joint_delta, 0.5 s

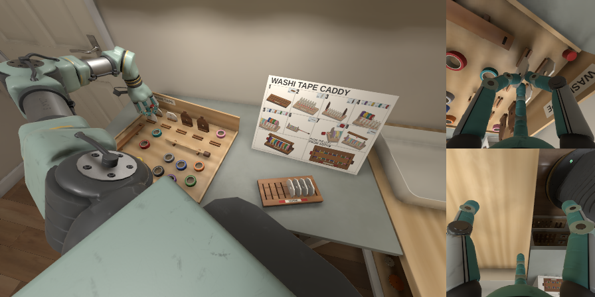R joints 84 94 -84 124 -125 108 86, 303 -468 151, 0 0 -100, 0 100 0, 142, tips 0 -82 147, 71 41 147, -71 41 147. L joints 55 92 -71 71 -107 84 30, 318 717 80, 7 3 -100, 24 97 4, 10, tips 0 15 146, 6 -4 144, -14 -7 148. Torso joints 365. Base. Head 42 52. Camera 80 52 593, 46 41 -79, 66 -75 0

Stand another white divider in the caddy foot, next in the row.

L491531533826402506683490t500497499i491505494m505499499 B500500500 E499500
